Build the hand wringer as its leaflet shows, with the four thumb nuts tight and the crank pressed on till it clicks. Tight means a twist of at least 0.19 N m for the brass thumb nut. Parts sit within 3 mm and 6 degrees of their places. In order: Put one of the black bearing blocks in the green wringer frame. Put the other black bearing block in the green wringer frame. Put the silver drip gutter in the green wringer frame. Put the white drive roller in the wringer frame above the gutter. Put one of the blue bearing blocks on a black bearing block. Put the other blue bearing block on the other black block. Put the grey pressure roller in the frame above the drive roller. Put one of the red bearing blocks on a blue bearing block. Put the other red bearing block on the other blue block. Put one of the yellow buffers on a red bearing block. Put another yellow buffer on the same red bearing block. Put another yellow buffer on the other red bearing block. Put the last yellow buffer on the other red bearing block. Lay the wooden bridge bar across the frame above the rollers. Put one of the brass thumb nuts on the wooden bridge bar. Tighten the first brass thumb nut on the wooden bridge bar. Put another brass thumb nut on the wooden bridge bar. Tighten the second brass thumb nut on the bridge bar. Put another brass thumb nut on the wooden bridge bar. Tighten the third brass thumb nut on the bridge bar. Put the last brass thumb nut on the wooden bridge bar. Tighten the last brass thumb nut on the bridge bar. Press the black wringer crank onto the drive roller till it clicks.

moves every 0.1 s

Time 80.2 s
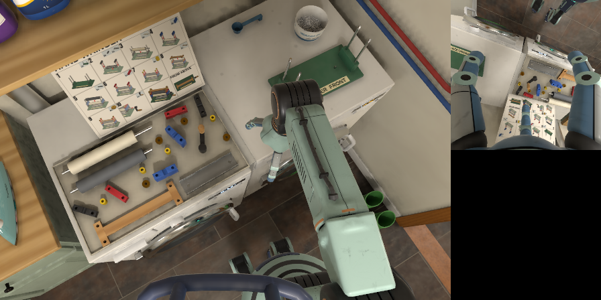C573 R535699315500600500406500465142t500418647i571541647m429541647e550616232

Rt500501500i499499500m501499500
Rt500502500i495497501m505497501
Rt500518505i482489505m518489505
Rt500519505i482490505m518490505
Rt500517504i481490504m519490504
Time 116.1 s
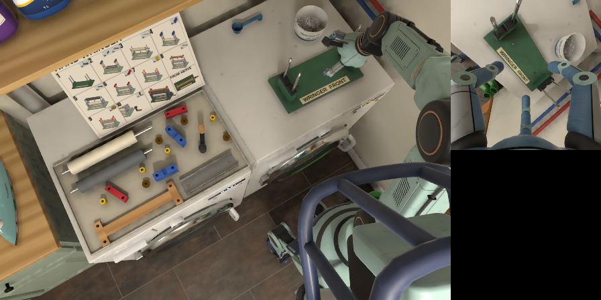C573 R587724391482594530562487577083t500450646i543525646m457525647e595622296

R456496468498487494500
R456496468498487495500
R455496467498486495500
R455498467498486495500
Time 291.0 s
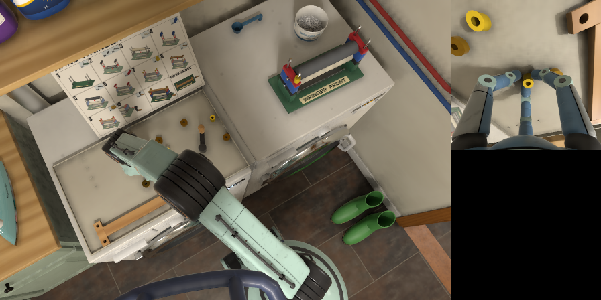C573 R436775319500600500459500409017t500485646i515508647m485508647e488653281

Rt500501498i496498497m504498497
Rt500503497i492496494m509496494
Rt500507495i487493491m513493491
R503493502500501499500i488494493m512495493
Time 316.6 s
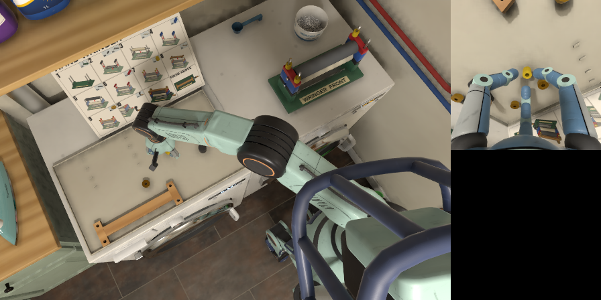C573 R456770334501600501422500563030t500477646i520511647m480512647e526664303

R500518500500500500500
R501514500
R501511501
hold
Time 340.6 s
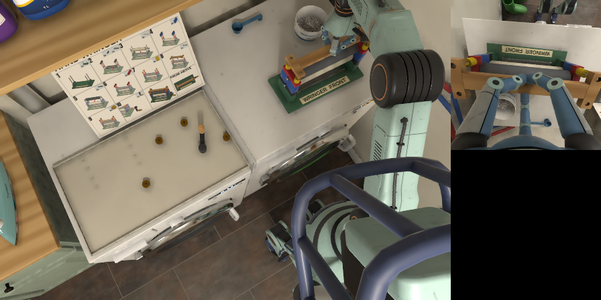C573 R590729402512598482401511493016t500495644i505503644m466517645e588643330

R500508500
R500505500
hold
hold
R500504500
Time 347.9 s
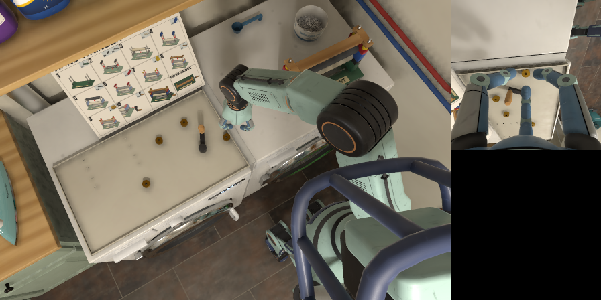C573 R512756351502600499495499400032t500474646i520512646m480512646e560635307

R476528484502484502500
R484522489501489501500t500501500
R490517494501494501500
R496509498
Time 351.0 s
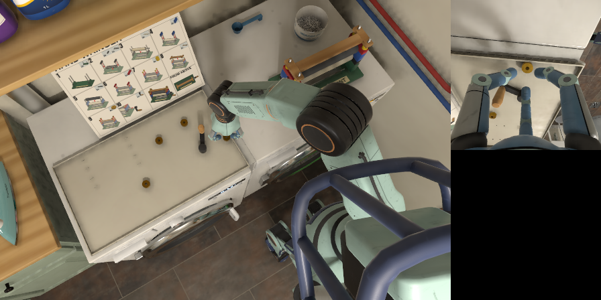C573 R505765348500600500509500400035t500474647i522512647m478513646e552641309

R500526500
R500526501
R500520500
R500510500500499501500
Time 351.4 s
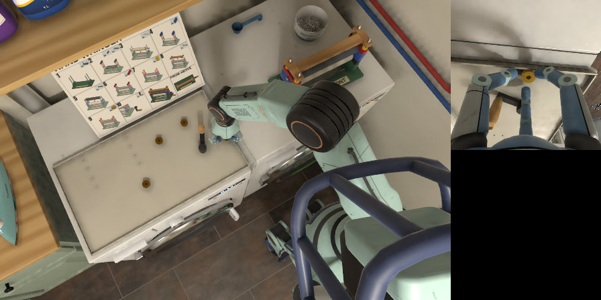C573 R504774348500600500509500400034t500475646i521512646m478513646e549645312

R500508499
R500508499i501501501
hold
R500506499
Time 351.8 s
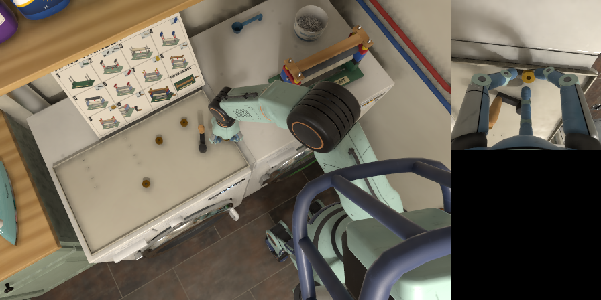C573 R505774348500600501510501401034t500475646i521513646m478513646e549645312

R500497499499500500500i502501501
R500486499
R500477499i501500500
R501477499
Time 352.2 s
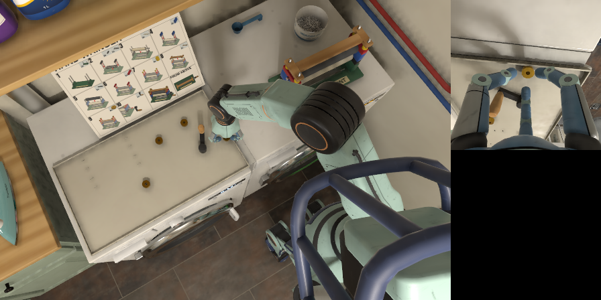C573 R505769348500600500510500401036t500474647i523513647m478513646e551642310

R500486500i499500500
hold
hold
hold
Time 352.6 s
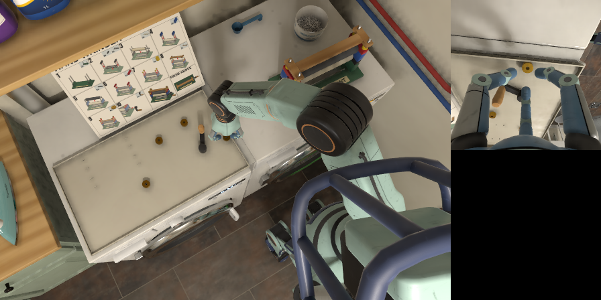C573 R504765348500600500510500401035t500474647i522513647m478513646e552641309

hold
R487496492500503500500t500499500i501500500m499501500
R473493483500507500500
R463490477500509500500
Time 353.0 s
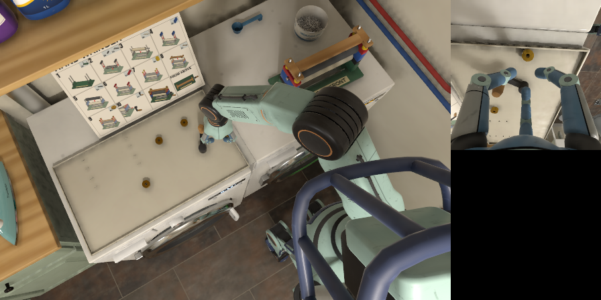C573 R497763343500600500504500400037t500473647i523513647m477514647e550641307

R458488474500510500500
R455488473500510500500
R456490474500510500500
R455492473500510500500
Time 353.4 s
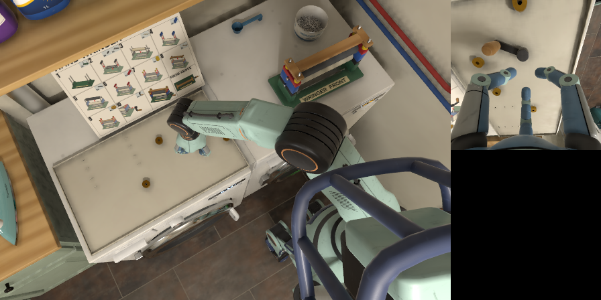C573 R478758332500600501488501401037t500473647i523513647m477514647e542644301

R454495472500510501500
R455500473499511501500
R455504473499511500500
R454507473500510500500
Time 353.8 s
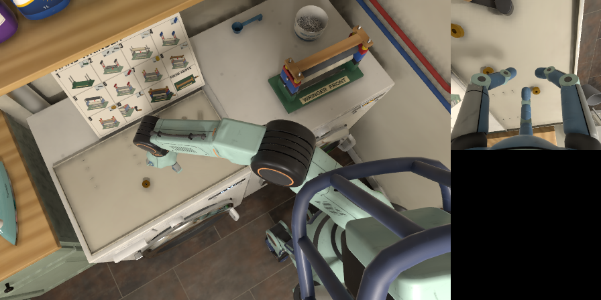C573 R458758320501600500472500404037t500473647i523513647m477514647e531652296

R456509473500510501500
R460510475500509501500
R466510480500508501500
R475511485500505501500
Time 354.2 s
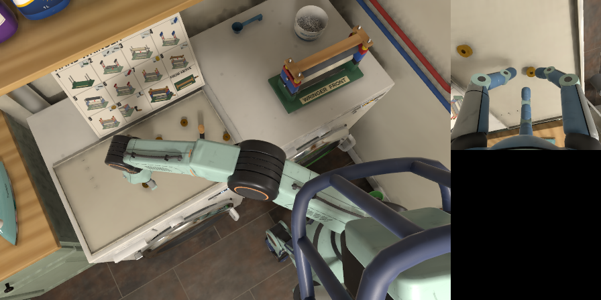C573 R441762310501600500460501408037t500473647i523513647m477514647e520665291

R485511491500503501500
R493507496
hold
hold
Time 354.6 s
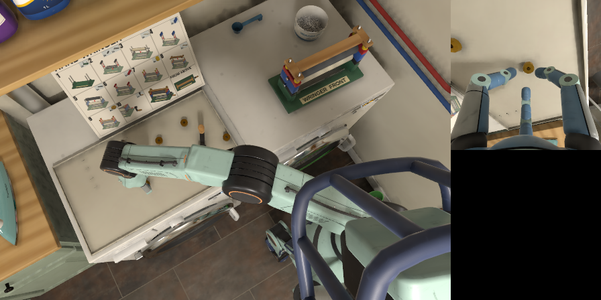C573 R439765308500600501458500409037t500473647i523513647m477514647e517669290

R500500500
hold
hold
R502510499
R503519499
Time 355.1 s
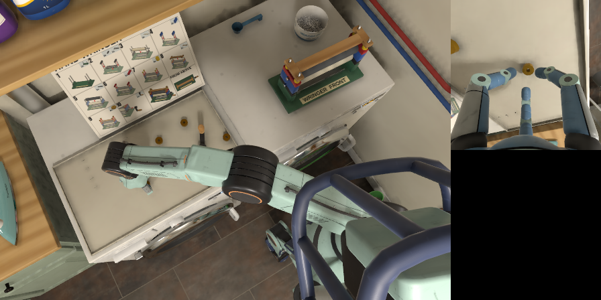C573 R439768308500600500459500409037t500473647i523513647m477514647e517669290

R503521499
R501518500
R501515500
R500511500
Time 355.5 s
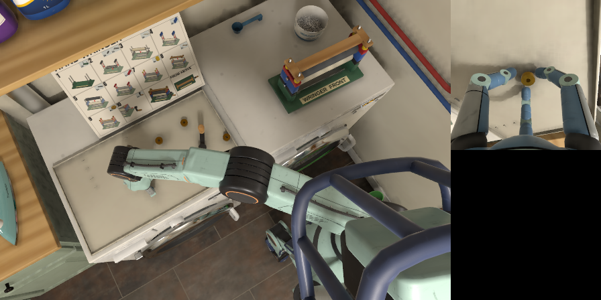C573 R440775308500600500459500409037t500473647i523513647m477514647e516673290

R500506500
hold
hold
Rt500507500i495497500m505497500
Rt500512500i490494500m510494500
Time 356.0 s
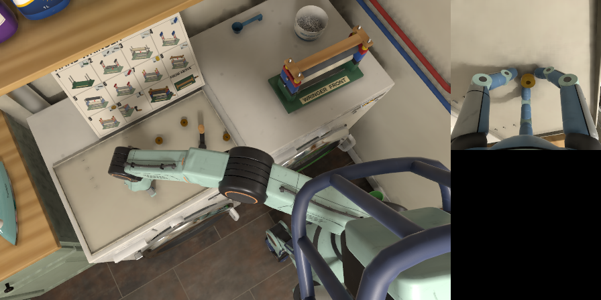C573 R440776308500600500459500409031t500477647i521512647m479513647e515674290

Rt500507500i493496500m508495500
Rt500505497i494496497m506496497
Rt500507496i489494494m511494494
Rt500511494i484492490m516492490
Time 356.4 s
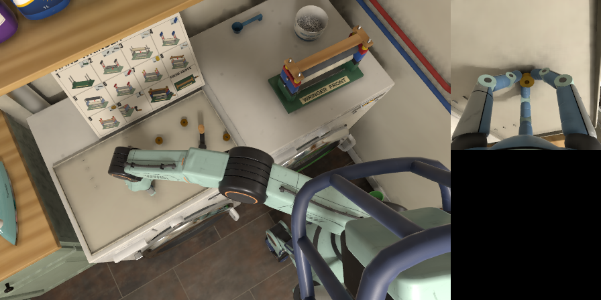C573 R440776308500600500459500409020t500484645i517508646m483509646e515674290

R501498501m515493492
R507487504i484493492
R516476509t500509496
R529473517499501499500
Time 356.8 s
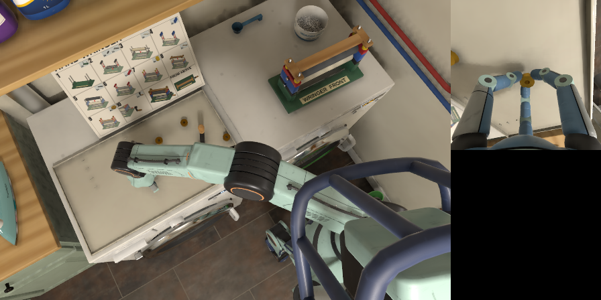C573 R443771309499600501459500409019t500484645i517508646m484508645e518668291

R539477524499502499500
R542480527
R543482527500501500500
R544483527500502499500
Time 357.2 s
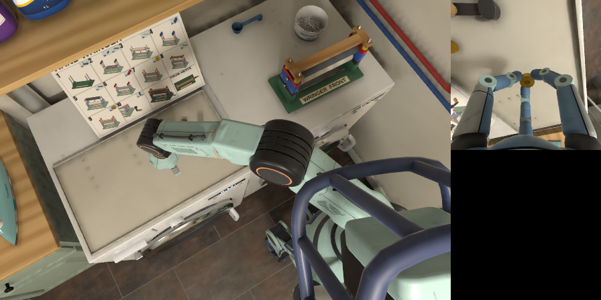C573 R463761322499600500456500410019t500485645i517508646m484508645e531653296

R545483527
R544483528500501499500
R544483527500502499500
R545482528
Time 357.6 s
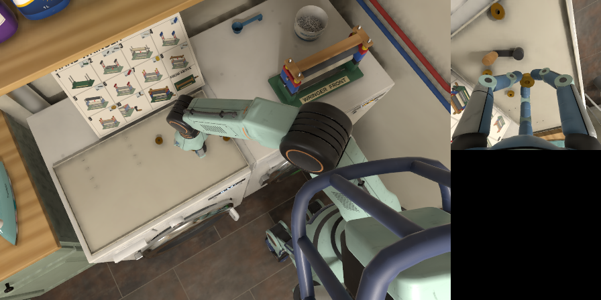C573 R480754332500600500454500411019t500485645i517508646m484508645e544642300

R544482528501501499500
R543483527501502499500
R544483527
R544483527500501499500
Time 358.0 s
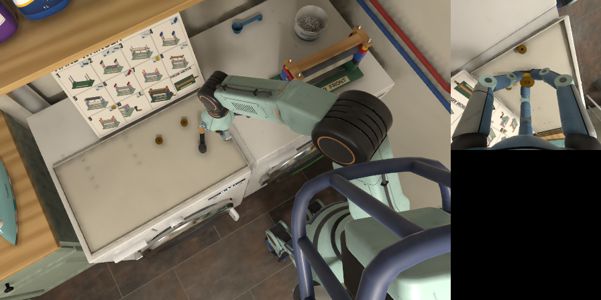C573 R502746346500600500452500412019t500485645i517508646m484508645e557634302

R544483527500501499500
R543483527500502499500
R544483527m514495493
R543483527500501499500
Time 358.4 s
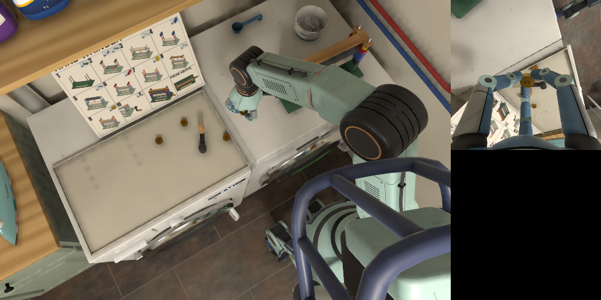C573 R521738358500600500451500413019t500485645i517508646m484509645e568629302

R544483528500502500500
R544483528
R544483528501501499500
R543483527501502499500
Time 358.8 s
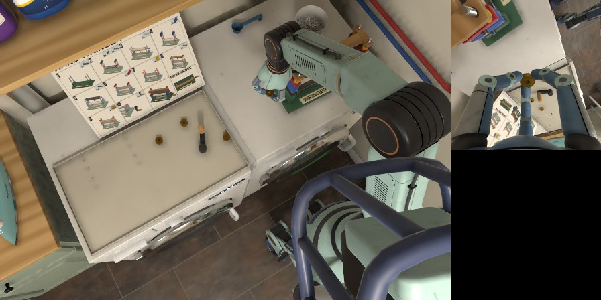C573 R540731370500600500449500414019t500485645i517508646m484509645e576627302

R543483527
R540485524500501499500
R533489521500501499500
R525494516
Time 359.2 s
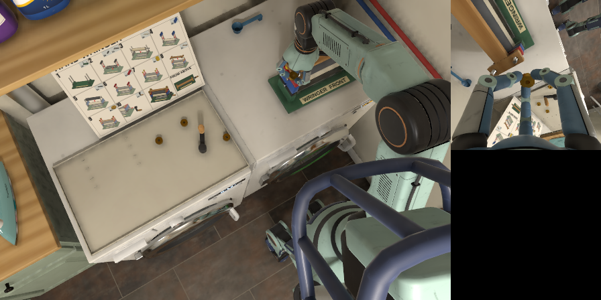C573 R557725380500600500447500415019t500485645i517508646m484509645e582626304

R517499511500501499500
R509501506t500508496i483493491
hold
hold
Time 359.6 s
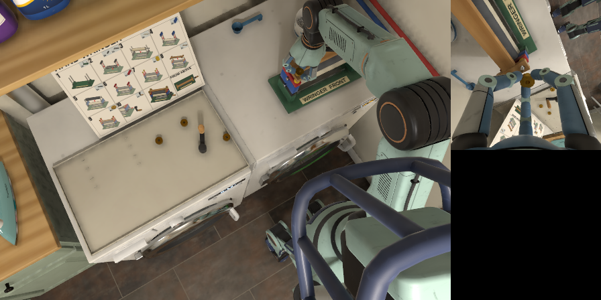C573 R560725382501600500446500416019t500485645i517508646m484509645e583627306

hold
hold
R504502504499500499500
R507504508498500499500
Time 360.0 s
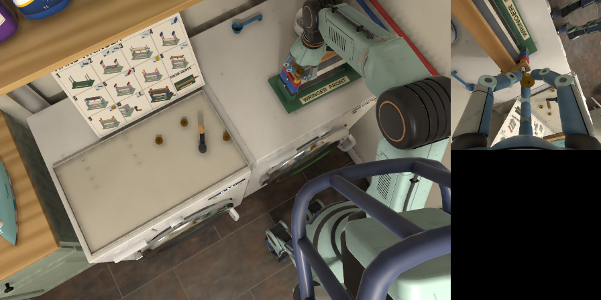C573 R561725383501600500446500416019t500485645i517508646m484509645e583627307

R506506507498500499500
R503506504
R501505502499500500500
R499503500
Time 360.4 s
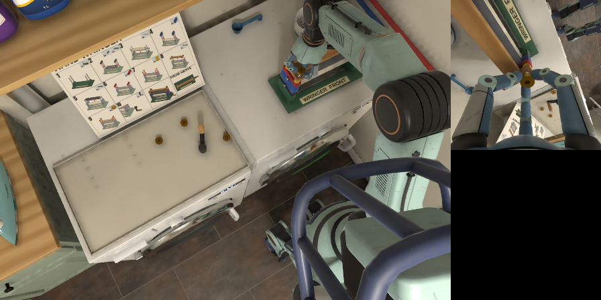C573 R562728385502600497446498416019t500485645i517508646m484509645e582629310

R498503500
R498503500
R499503500
R500504500
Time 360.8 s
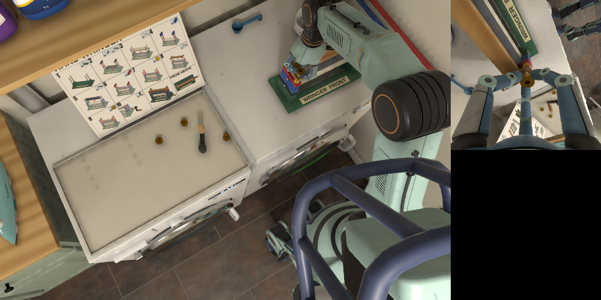C573 R562729385502600497446499416019t500485645i517508646m484509645e582629311

hold
R500501500
hold
hold
R500502500
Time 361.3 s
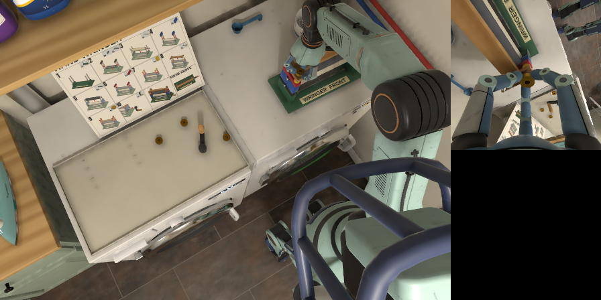C573 R562730385502600497446498416019t500485645i517508646m484509645e582630311

R500505500
R499506500501500501500
R499505500502500501500
R499503500502500501500i482494491m513495494
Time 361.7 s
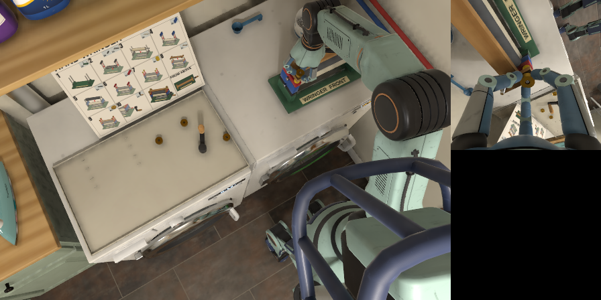C573 R562732385501600498446499416019t500485645i517508646m484509645e582630311

R499503500502503501500
R499503500501522501500
R499503500501542500500
R498503500500551500500
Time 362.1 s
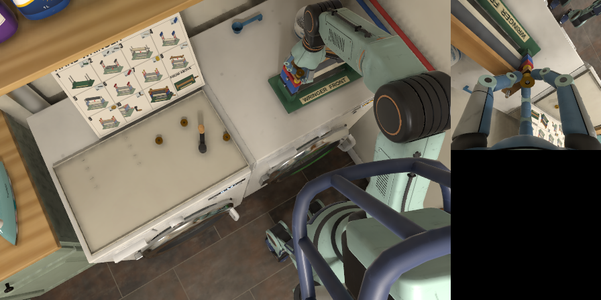C573 R562732385500600501423501437019t500485645i517508646m485509645e582629310

R498503500500552500500
R498503501500553500500
R498503501500554501500
R498503501500553501500
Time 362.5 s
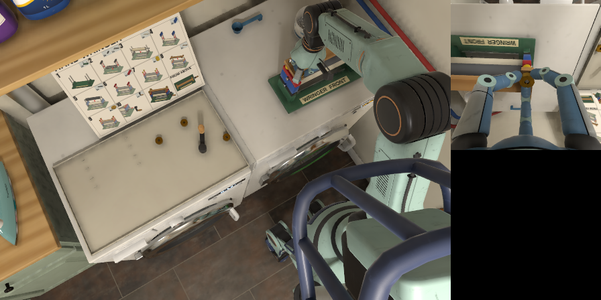C573 R562732384500600501400500500019t500484645i517507645m485509645e582629310

R498503501500553500500
R498503502500554500500i481497492m511495495
R498503502500554501500
R498503502500553501500
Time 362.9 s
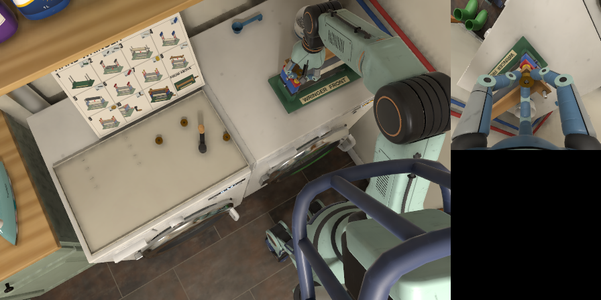C573 R562732384500600500438500578019t500483645i517507645m484507645e582629310

R499503503500552500500
R499503503500553500500
R499503503500553500500
R500502503500554500500
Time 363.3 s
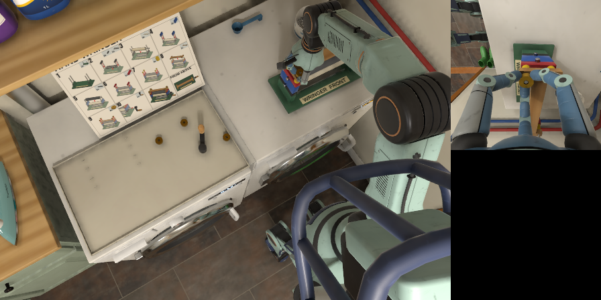C573 R562732384500600500511500599019t500483645i516508645m483507645e582629310

R500502503500554500500i484495492m514498495
R500503503501554500500
R501503503501553500500
R501502503500553501500
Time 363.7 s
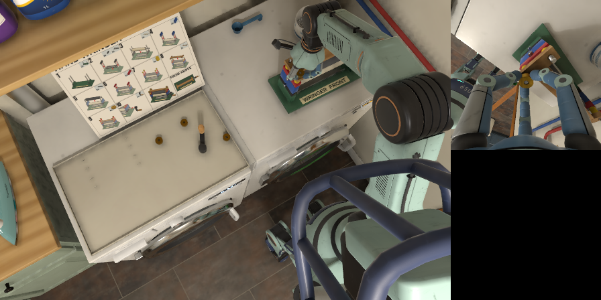C573 R561732384500600500572499569019t500483645i515508645m483507646e582629310

R501502502500554501500
R501503502500554500500
R501503502500553500500
R501502502500554500500
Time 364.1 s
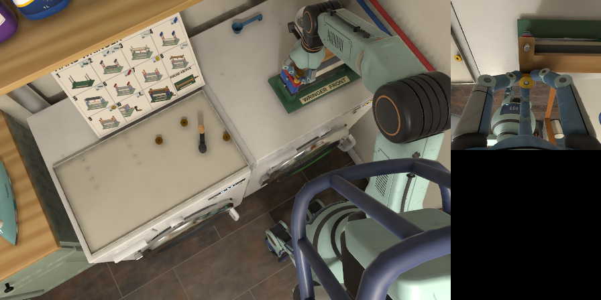C573 R561732384500600500599500488019t500484645i515508645m483508646e582629310

R501502501500554500500t500510495i485494492m515497493
R501502501500553500500
R501502501500549500500
R501502500500531500500
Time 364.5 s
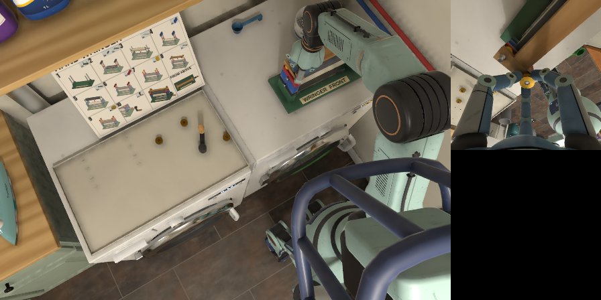C573 R561732385500600501563501422019t500485645i516508645m484510645e582629310

R501502500
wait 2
R501501500t500504498i491497496m507497497
R501500499t500501500i499500500m501500500
R501499499t500498500i502501500m498501500
